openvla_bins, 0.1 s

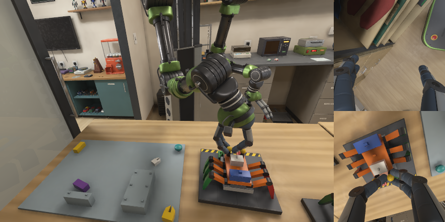R 190 110 489, 9 85 51, -89 -17 43, 5, tips 0 -12 145, 12 10 146, -12 10 146. L 512 25 933, 26 96 11, -37 0 93, 126, tips 0 75 145, 12 -74 147, -12 -74 147. Base. Camera 1312, -8 -87 -48

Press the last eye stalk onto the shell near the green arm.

128 128 128 128 128 128 0 128 126 129 128 130 129 128 130 129 128 128 128 128 128 128 255 128 128 128 128 128 128 128 128 128 128 128 128
